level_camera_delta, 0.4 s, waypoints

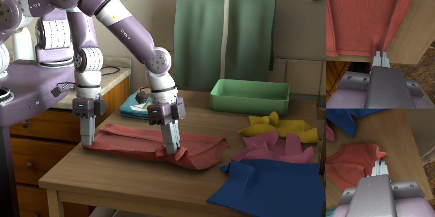R 21 509 1099, 16 97 -16, -57 -4 -82, 4. L -215 537 1217, -5 99 -15, -27 -16 -95, 5. Base. Camera 1383, 0 34 94, 100 1 0

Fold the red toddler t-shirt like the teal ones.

R510485530488478495498 L504494514487500504502 B500500500
